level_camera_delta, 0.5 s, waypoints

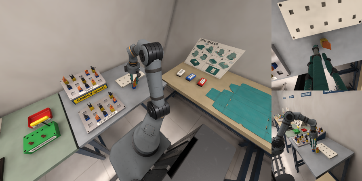R -18 582 600, 0 100 1, 35 -1 94, 42. Base. Camera 652, 0 75 66, 100 0 0

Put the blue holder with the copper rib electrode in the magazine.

R499542500500500500500
